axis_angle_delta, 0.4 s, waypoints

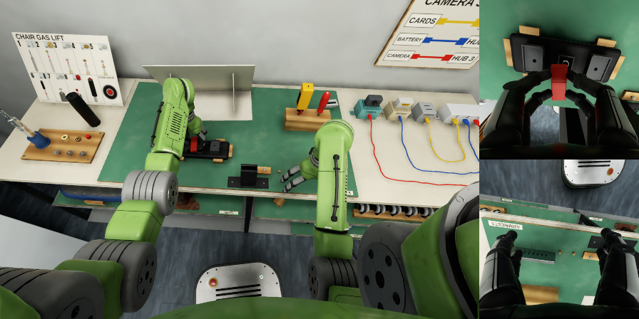R 379 -259 141, 0 0 -100, 0 100 0, 126, tips 18 -74 147, 18 74 147, -18 74 147, -18 -74 147. L 604 117 106, -1 0 -100, -6 -100 0, 20, tips 18 17 146, 18 -18 146, -18 -18 146, -18 18 146. Base. Camera 100 -8 817, 50 -5 -86, -10 -99 0

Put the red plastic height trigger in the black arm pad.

right position: 0.0 0.0 0.0
left position: 0.2 -1.1 -1.5; rotation: -0.02 -0.03 -1.00 6.6; gripper: 0.5; thumb: 0.0 -1.1 -0.4; index: 0.0 1.7 -0.7; middle: 0.0 1.6 -0.6; ring: 0.0 -1.6 -0.6
